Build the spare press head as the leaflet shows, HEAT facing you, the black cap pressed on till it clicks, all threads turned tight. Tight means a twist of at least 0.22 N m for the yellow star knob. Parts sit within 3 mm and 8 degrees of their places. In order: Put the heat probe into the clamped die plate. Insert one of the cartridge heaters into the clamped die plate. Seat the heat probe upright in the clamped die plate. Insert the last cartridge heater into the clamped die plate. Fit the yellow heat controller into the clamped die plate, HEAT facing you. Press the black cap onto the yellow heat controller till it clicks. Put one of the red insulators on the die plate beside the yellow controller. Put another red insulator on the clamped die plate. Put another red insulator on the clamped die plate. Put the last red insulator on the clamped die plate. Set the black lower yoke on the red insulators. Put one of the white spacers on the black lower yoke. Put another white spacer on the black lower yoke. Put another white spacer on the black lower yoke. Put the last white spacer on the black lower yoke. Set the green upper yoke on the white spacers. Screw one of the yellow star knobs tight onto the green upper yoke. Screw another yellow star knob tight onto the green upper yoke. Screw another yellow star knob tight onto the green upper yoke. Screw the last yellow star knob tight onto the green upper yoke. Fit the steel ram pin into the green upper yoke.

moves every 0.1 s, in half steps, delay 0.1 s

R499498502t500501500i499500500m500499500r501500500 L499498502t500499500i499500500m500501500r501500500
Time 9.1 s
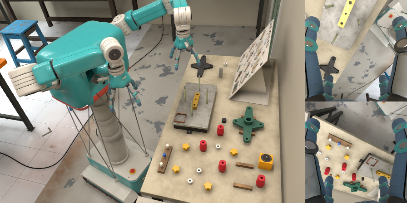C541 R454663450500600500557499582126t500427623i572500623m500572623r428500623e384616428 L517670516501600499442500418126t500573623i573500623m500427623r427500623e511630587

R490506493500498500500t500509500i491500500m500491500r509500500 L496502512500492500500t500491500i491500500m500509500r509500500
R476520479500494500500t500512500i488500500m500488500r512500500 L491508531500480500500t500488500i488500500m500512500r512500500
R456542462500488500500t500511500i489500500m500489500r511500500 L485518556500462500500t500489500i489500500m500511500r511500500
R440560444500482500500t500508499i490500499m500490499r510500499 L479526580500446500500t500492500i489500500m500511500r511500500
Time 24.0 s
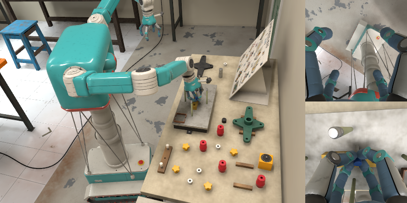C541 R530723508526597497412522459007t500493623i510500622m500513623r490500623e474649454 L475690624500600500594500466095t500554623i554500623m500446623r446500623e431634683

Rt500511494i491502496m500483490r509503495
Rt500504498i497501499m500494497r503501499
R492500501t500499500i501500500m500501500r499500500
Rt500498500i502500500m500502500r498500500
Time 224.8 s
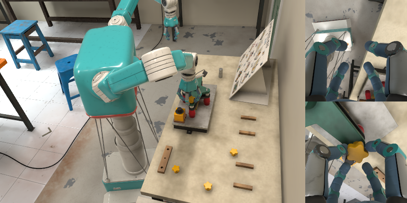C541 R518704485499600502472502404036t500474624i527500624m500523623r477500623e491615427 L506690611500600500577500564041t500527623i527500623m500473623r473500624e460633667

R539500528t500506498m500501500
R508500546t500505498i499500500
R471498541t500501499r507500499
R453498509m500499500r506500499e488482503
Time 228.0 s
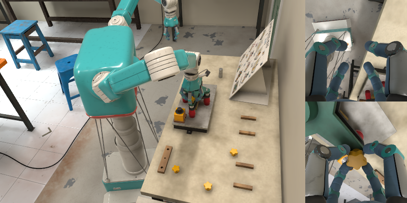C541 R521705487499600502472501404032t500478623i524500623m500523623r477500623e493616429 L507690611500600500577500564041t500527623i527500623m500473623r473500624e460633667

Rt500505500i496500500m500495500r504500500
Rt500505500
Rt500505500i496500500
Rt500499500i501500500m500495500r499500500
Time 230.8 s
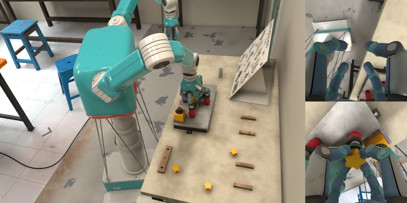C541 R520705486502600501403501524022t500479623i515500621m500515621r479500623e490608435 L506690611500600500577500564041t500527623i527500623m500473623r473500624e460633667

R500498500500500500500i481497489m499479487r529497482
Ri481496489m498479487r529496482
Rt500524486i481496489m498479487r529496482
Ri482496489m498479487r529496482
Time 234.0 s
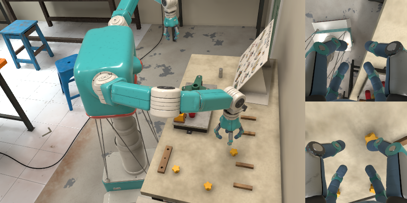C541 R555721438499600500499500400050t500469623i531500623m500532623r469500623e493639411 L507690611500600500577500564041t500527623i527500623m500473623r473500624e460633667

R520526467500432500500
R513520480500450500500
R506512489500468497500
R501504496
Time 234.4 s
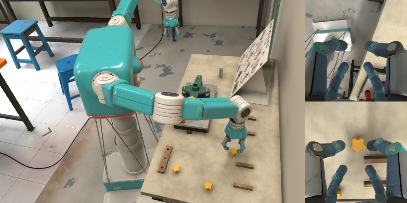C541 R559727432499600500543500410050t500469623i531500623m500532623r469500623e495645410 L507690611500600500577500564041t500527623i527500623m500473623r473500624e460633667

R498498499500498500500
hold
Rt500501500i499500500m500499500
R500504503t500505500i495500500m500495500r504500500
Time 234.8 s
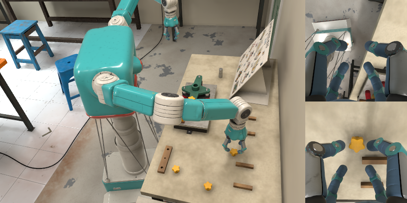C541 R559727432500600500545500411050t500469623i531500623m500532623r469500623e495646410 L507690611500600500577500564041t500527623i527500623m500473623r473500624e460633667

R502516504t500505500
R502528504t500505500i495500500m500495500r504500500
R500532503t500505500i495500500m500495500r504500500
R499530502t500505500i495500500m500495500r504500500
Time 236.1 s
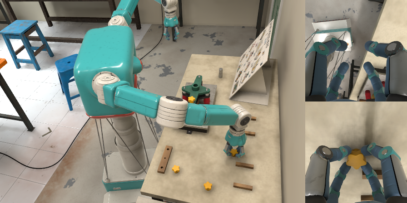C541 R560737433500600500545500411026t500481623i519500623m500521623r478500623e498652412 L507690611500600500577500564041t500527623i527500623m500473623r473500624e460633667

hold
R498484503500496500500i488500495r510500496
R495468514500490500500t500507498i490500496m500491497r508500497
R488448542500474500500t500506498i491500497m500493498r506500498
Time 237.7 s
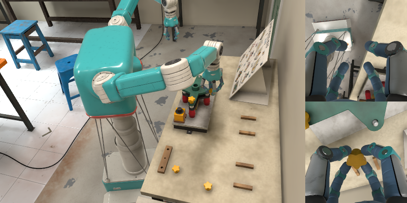C541 R544699496500600499600500510026t500481623i520500623m500521623r478500623e505631434 L507690611500600500577500564041t500527623i527500623m500473623r473500624e460633667

R485484556502470501500
R493494530501486498500
R496496509501496498500
hold
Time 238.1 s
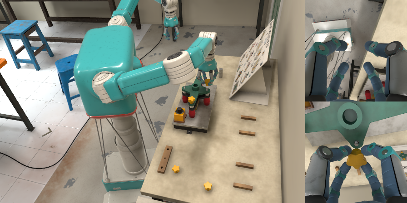C541 R541696506501600500596500528026t500481623i520500623m500521623r478500623e507630443 L507690611500600500577500564041t500527623i527500623m500473623r473500624e460633667

hold
R497508500497500500500
R496518502496500502500
R495520504
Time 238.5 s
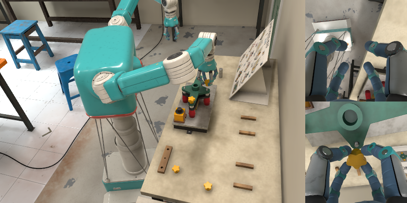C541 R541698507500600498596501528026t500481623i520500623m500521623r478500623e508631444 L507690611500600500577500564041t500527623i527500623m500473623r473500624e460633667

R496514502
R497510500
R497510500
R498512499
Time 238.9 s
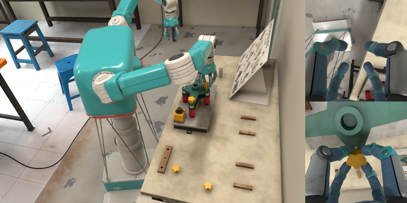C541 R541701507500600498596501528026t500481623i520500623m500521623r478500623e508632444 L507690611500600500577500564041t500527623i527500623m500473623r473500624e460633667

R498512499
hold
hold
Ri491499496m501492497r508499497
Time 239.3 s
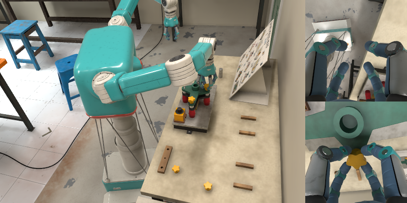C541 R541703507500600498596501528026t500481623i519500623m500521623r478500623e509634444 L507690611500600500577500564041t500527623i527500623m500473623r473500624e460633667

hold
R500498500498504499500
R499500502498522499500e500494507
R499500502500546500500
R499500502500574500500t500507496i490499496m501491496r509499496
R500500503500596500500t500508496i489499495m501490495r510499495e496484512
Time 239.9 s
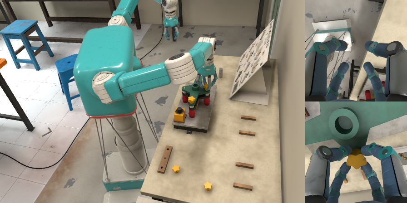C541 R541703507499600498599501511026t500481623i519500623m500520623r478500623e509633445 L507690611500600500577500564041t500527623i527500623m500473623r473500624e460633667

R500500503500606500500i488499495r511499495
R500500503500606500500i488499495m501490496r511499496
R502500501498606499500r511499496
R502498501498600499500e494480511
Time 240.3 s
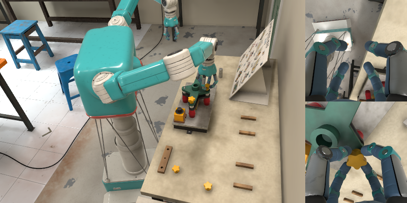C541 R541703507498600499581501442026t500481623i519500623m500520622r479500622e508629447 L506690611500600500577500564041t500527623i527500623m500473623r473500624e460633667

R500496500500564500500
R500492500
R499492502500504500500
hold
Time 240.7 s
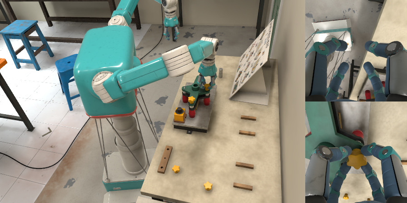C541 R541703507497600500545501411026t500481623i519500623m500520623r479500623e507627448 L507690611500600500577500564041t500527623i527500623m500473623r473500624e460632667

hold
R485498493t500506497i491499496m501492497r508499496
R475502483t500502499i497500499m500497499r503500499
R481502473t500499500i499500499m500501500r498500500
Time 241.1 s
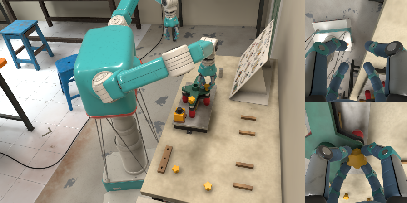C541 R541703507498600500545501411025t500481623i521500623m500520623r480500622e507626447 L507690611500600500577500564041t500527623i527500623m500473623r473500624e460632667

R494502468t500497500i498500499m500503500r494500501
R522504484i494500498m500504500r495500501
R542504512r498500501
R525502539
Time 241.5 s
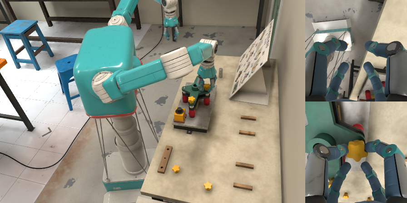C541 R541703503498600500545501411033t500475624i525500624m500521622r477500622e506627444 L506690611500600500577500564041t500527623i527500623m500473623r473500624e460632667

R494502548t500506498
R458498528501500498500t500503499e493482512
R448496493t500501500r508500498
R468498460t500499500m500495499r504500499
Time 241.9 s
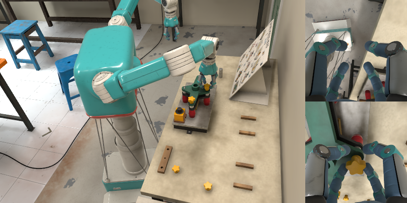C541 R541704510498600500546500411035t500479622i523500623m500527624r474500624e507627450 L507690611500600500577500564041t500527623i527500623m500473623r473500624e460633667

R503498450m500491498
R536500472m500494499r499500500
R549502505i492500498m500498500r499500500
R528500539
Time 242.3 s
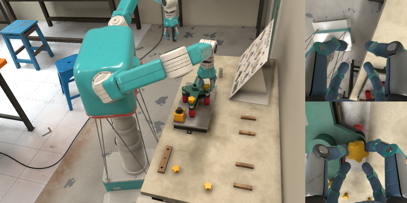C541 R541704503498600500546501411034t500476623i526500624m500523623r478500623e506627444 L506690611500600500577500564041t500527623i527500623m500473623r473500624e460633667

R491502548t500506499i498500500m500501500
R458498528r505500499
R448498493t500501500r508500498
R469500459e486484462
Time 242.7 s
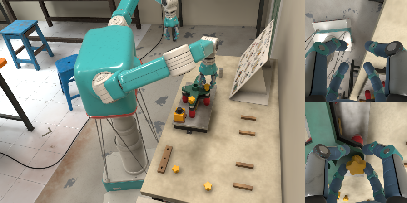C541 R541704510498600500546500411036t500478623i522500623m500527624r474500623e507627450 L507690612500600500577500564041t500527623i527500623m500473623r473500624e460633667

R503498450m500491498r501500500
R536498472
R548502506i492500497m500498499
R527500538m500501500
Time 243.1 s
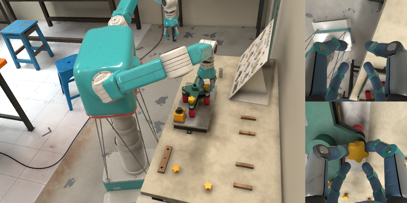C541 R541704504498600500546501411034t500476623i526500624m500523623r478500623e506627445 L506690611500600500577500564041t500527623i527500623m500473623r473500624e460633667

R491500548t500506498i499500499m500501500
R458498528
R448496493t500501500r508500498
R469498459t500499500m500495499
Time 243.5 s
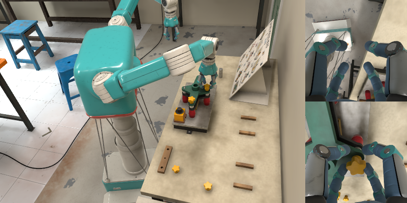C541 R541704510498600500546500411036t500479622i522500622m500528624r474500624e508627450 L507690612500600500577500564041t500527623i527500623m500473623r473500624e460633667

R503498450m500491498r501500499
R536500472e502508494
R549502505i492500498m500498499r499500500
R527500538m500500501
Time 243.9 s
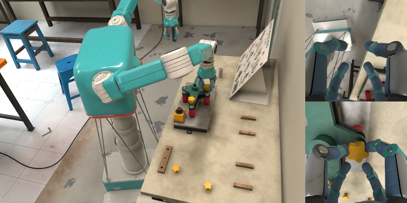C541 R541704504497600500546501411034t500476623i526500623m500523623r478500622e506627445 L506690611500600500577500564041t500527623i527500623m500473623r473500624e460633667

R491500548t500506499i498500500m500501500
R458498528t500502499i497500499m500498499r506500498
R448496493t500499500i502500500m500501500r506500499
R468498460t500498501i502500501
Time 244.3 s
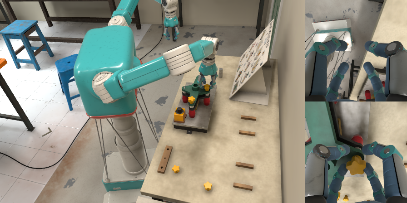C541 R541704510498600500546500411036t500478622i521500623m500527624r474500623e507627450 L507690611500600500577500564041t500527623i527500623m500473623r473500624e460633667

R503498450i503500501m500492499r500500501
R537500471
R549502505i493500498m500499500r499500500
R525498539i496500499
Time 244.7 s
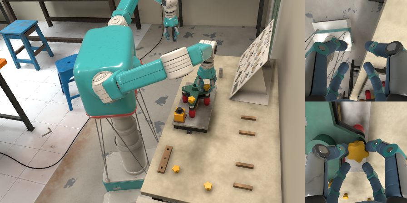C541 R541704503498600500546501411036t500474624i527500624m500523623r477500623e506627444 L506690611500600500577500564041t500527623i527500623m500473623r473500624e460633667

R491498548t500505499i499500500e506496542
R458496528t500502499e493480512
R448496493r507500499
R469498459
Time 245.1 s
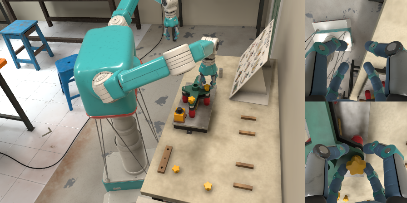C541 R541704510498600500546500411038t500476623i524500623m500528624r473500624e507627451 L507690612500600500577500564041t500527623i527500623m500473623r473500624e460633667

R503498450m500492498r501500500
R538500473
R550500508i492500498m500498499
R525498539
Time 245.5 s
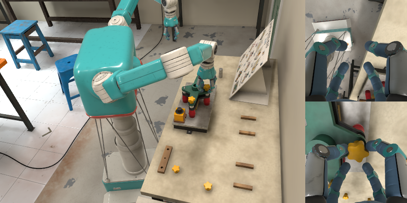C541 R541705503498600500546501411036t500475623i527500624m500524623r477500623e506627445 L506690611500600500577500564041t500527623i527500623m500473623r473500624e460633667

R491500548i498500499m500501500
R457498527r504500499
R448496493i501500500r507500498e486476479
R469498459m500495499r503500499e485482461
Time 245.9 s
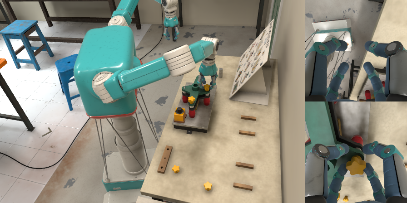C541 R541705510498600500546500411038t500476623i523500623m500528624r474500624e508628450 L507690612500600500577500564041t500527623i527500623m500473623r473500624e460633667

R502496448m500492498r501500500
R523500470m500495499
R525502497i492500498m500499500
R511498518i493500498
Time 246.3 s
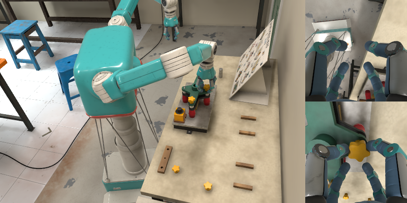C541 R540705503498600500546501411034t500476623i528500624m500524623r476500623e506626444 L507690611500600500577500564041t500527623i527500623m500473623r473500624e460633667

R500496523i497500499
R496498515i499500500
hold
R497496500i501500500
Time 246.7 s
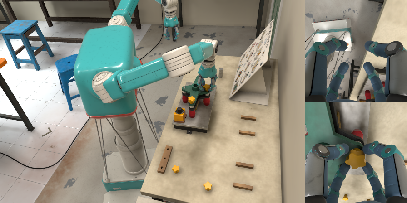C541 R541705507498600500545501411034t500476623i523500623m500523623r476500623e507627448 L507690611500600500577500564041t500527623i527500623m500473623r473500624e460633667

hold
Rt500504500i496500500m500496500r504500500
Rt500505500m500495500r505500500
Rm500495500r505500500
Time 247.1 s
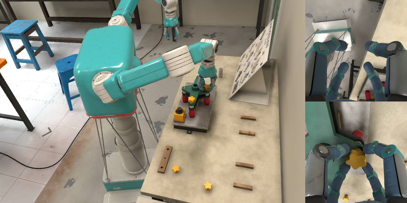C541 R541705507498600500545501411031t500478623i523500623m500523623r478500623e507627448 L507690611500600500577500564041t500527623i527500623m500473623r473500624e460633667

Rt500505500i501500500m500500499r505500500
Rt500499500m500500499r505500500
Rt500499500r505500500
Rt500506498i491500497m500491497r506500497
Rt500514494i480500492m500480492r517500491
R497498500500506500500t500517491i476500488m500476488r521500486
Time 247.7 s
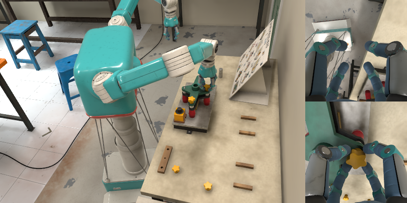C541 R541705507498600500545501411029t500480623i523500623m500522623r483500624e507627448 L507690611500600500577500564041t500527623i527500623m500473623r473500624e460633667

R499498502500532500500t500515492r521500487
R499496502500558500500r519500489
R499496502500572500500t500515492i475500486m500478488r520500488e493482510
R499496502498576499500t500517491i472500484m500476486r522500486
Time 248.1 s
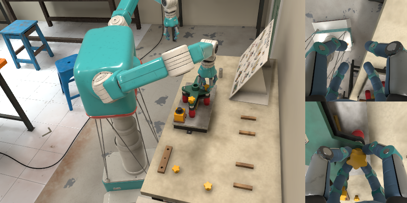C541 R541705507498600500525501403023t500483622i522500623m500519622r485500622e507626448 L507690611500600500577500564041t500527623i527500623m500473623r473500624e460633667

R500496500498568499500t500518490i471500483m500475485r523500485
R500496500500558500500
R500496500500554500500t500515493i474500487m500479489r519500489
R498496499500554500500t500516492i474500486m500478488r520500488
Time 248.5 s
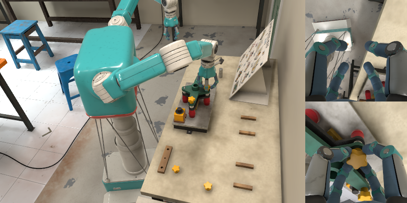C541 R541705507498600501476501403022t500483622i522500623m500518622r486500622e505623450 L507690611500600500577500564041t500527623i527500623m500473623r473500624e460633667

R498496499500554500500t500518490i470500483m500475486r523500486
R498496499500554500500t500516491i472500485m501477488r520500488e493484512
R498496499500554500500t500514492i475500487m501481490r517500490
R498496499500556500500t500516491i473500485m501479488r519500488
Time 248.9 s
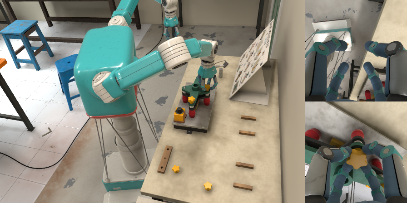C541 R541705507499600502436501423022t500483623i522500623m500518622r486500622e504619452 L507690611500600500577500564041t500527623i527500623m500473623r473500624e460633667

R498496499500556500500t500518490i470500482m501476486r522500486
R497496498499554502500t500520488i467500479m501474483r525500483
R496496499499554502500m501474483r524500484
R496496499498554499500i468500481m501474484
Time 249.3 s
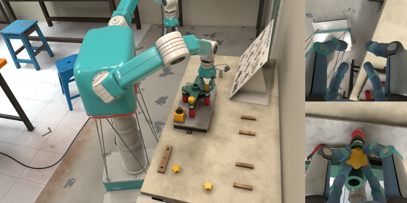C541 R541705507500600502413501450021t500483623i522500623m500517622r486500622e503617454 L507690612500600500577500564041t500527623i527500623m500473623r473500624e460633667

R497496498500554500500m501475484
R494496498500554500500m501475485
R494496498499556502500m501475485r523499485e490482520
R494496498499554502500i468499480m502476485r523499485
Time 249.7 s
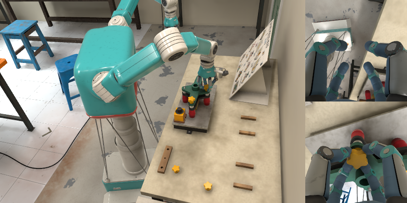C541 R541705507501600502401501487021t500483622i523500623m500517622r486500622e501615457 L507690612500600500577500564041t500527623i527500623m500473623r473500624e460633667

R494496498500542500500i468499480m502476485r523499485
R494496498500528500500i468499480m502476485r523499485
R494496498499522502500i468499480m502476485r523499485
R497496500500498500500i468499480m502476485r523499485
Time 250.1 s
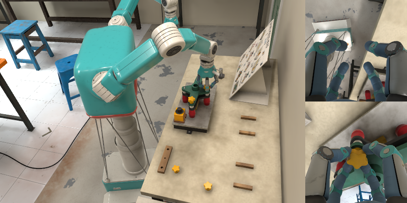C541 R542705507502600502401502516020t500483623i523500623m500516622r486500622e500612460 L507690611500600500577500564041t500527623i527500623m500473623r473500624e460633667

Ri467499479m502476485r523499485
Ri467499479m502476485r522498485
Ri467498480m502476485r522498486
Ri467498479m503476485r522498486
Rt500516492i472499485m502480489r518498490
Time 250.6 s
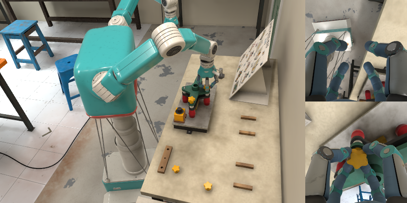C541 R542705507502600501401502515020t500483622i523500623m500517622r487500622e500612460 L507690611500600500577500564041t500527623i527500623m500473623r473500624e460633667

Rt500506498i488499496m501492497r507499497
R496494499t500499500i501500500m500501500r499500500
Rt500498500i502500500m500502500r498500500
R498494499t500498499i503500499m500503499r497500499
R498490499t500497499i503500499m500504499r496500499
R498488499t500493499i505500499m500508500r489500500
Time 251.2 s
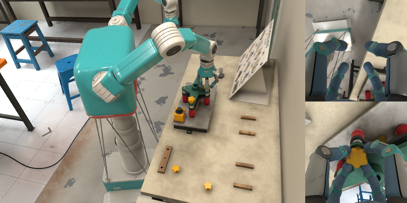C541 R542705507502600502401501515026t500480623i526500624m500519622r484500622e500612460 L507690611500600500577500564041t500527623i527500623m500473623r473500624e460633667

R498480493500494500500t500492500i503500500m500508501r490500501
R495470484500486500500t500495500i500500501m500505501
R490476454500472500500t500499501i498500500r496500501
R484492425500458500500i498500500m500501501
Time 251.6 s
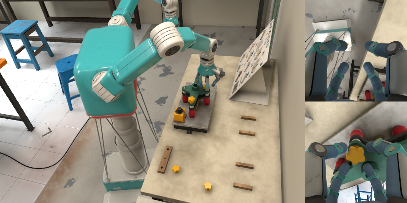C541 R541701505502600502401501511041t500472623i529500623m500526622r475500622e498611457 L507690612500600500577500564041t500527623i527500623m500473623r473500624e460633667

R483506404500446500500
R480512397500440500500
R476516393500436500500e477526392
R472516395500436500500e470532391
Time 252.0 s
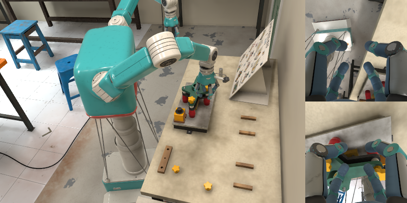C541 R538701487501600502403502474041t500473623i528500623m500527623r473500623e495611439 L507690611500600499577500564041t500527623i527500623m500473623r473500624e460633667

R464518395500438500500
R458518400500438500500e452538398
R451516402498436499500e443538404
R446514406498436499500e433532413
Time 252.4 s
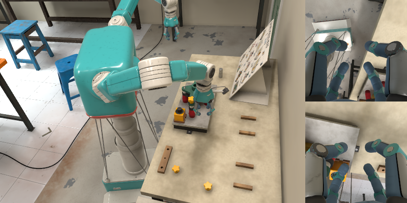C541 R531706464500600502426502433041t500473623i527500623m500527623r473500623e486618416 L507690611500600499577500564041t500527623i527500623m500473623r473500624e460633667

R439514408499438502500e424542415
R437514412499438502500e417544421
R433516413498438499500e407542431
R430516417498436499500e399548438
